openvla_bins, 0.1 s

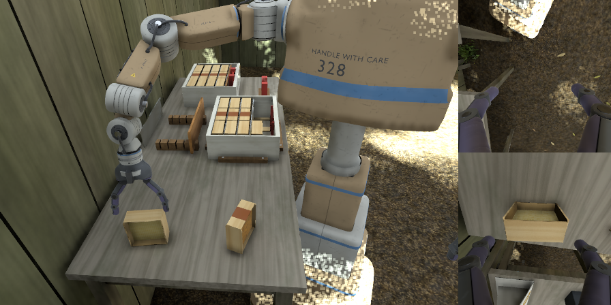R -245 156 813, 5 91 40, 100 -6 2, 121, tips 0 -69 146, 0 69 146. L 483 186 550, 4 81 59, 100 -5 1, 111, tips 0 64 146, 0 -64 146. Base. Camera 728, -4 -81 -58

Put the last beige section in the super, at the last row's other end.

128 128 128 128 128 128 245 128 128 128 128 128 128 128 128 128 128 128 128 225 128 128 128 128 128 128 128 128 128
